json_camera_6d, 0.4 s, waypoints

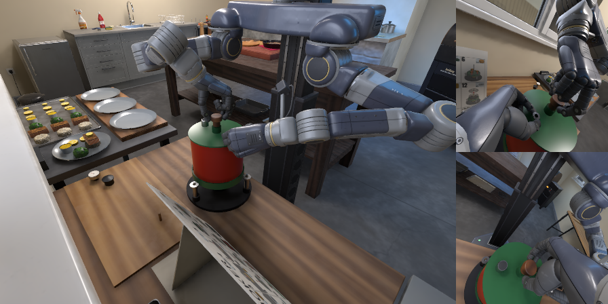R -35 -105 689, 0 83 56, 90 -25 36, 33, tips 15 22 124, 23 70 126, 7 71 126, -10 40 66, -22 39 59. L 4 -46 672, -38 -2 92, 90 -25 37, 5, tips 16 -31 124, 16 -57 126, 7 -45 63, -10 -43 56, -22 -42 51. Base. Camera 582, 0 -83 -56
{"right": {"position": [-0.035, -0.105, 0.689], "rotation": [-0.440, -0.503, 0.744, 0.898, -0.250, 0.362], "gripper": 0.033, "thumb": [0.015, 0.022, 0.124], "index": [0.023, 0.070, 0.126], "middle": [0.007, 0.071, 0.126], "ring": [-0.010, 0.040, 0.066], "little": [-0.022, 0.039, 0.059]}, "left": {"position": [0.004, -0.046, 0.672], "rotation": [-0.226, -0.967, -0.114, 0.895, -0.252, 0.367], "gripper": 0.005, "thumb": [0.016, -0.031, 0.124], "index": [0.016, -0.057, 0.126], "middle": [0.007, -0.045, 0.063], "ring": [-0.010, -0.043, 0.056], "little": [-0.022, -0.042, 0.051]}, "base": [0.000, 0.000, 0.000]}

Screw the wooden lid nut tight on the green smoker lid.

{"right": {"position": [-0.036, -0.105, 0.688], "rotation": [-0.668, -0.418, 0.616, 0.744, -0.372, 0.555], "gripper": 0.014, "thumb": [0.015, 0.031, 0.123], "index": [0.024, 0.064, 0.124], "middle": [0.007, 0.066, 0.124], "ring": [-0.010, 0.041, 0.065], "little": [-0.021, 0.039, 0.059]}, "left": {"position": [0.004, -0.045, 0.672], "rotation": [-0.227, -0.967, -0.113, 0.895, -0.253, 0.368], "gripper": 0.000, "thumb": [0.016, -0.046, 0.119], "index": [0.018, -0.043, 0.120], "middle": [0.007, -0.046, 0.063], "ring": [-0.010, -0.043, 0.056], "little": [-0.021, -0.042, 0.051]}, "base": [0.000, 0.000, 0.000]}
